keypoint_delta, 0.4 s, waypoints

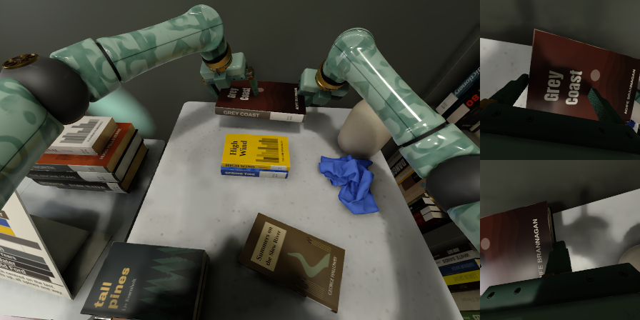R 200 353 499, -7 87 48, 99 12 -7, 0. L -12 338 525, 30 90 31, 95 -24 -21, 110. Base. Head 9 52. Camera 1189, 0 78 62, 100 0 0

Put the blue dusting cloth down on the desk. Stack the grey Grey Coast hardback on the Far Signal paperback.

R466405482494497502494499502 L480404488509493490514503501 B500500500
